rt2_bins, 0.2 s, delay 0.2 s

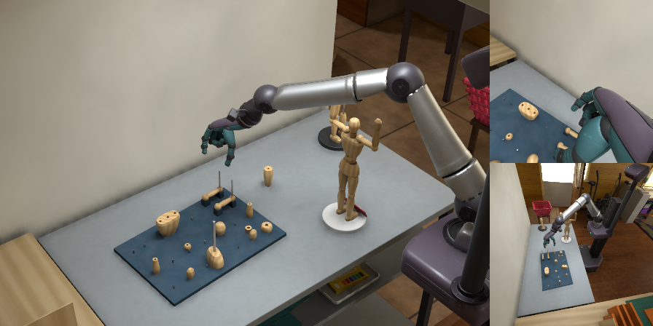R 665 355 253, -6 30 -95, 98 21 0, 46, tips 15 5 124, 15 88 125, 6 44 74, -10 40 66, -21 39 59. Base. Camera -703 1328 1517, 62 -49 -61, -62 -79 0

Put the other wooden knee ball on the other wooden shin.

0 128 128 128 128 128 128 82 129 119 127 129 137 127 128 128 128 128 128 128 128 128 128 128 128 128
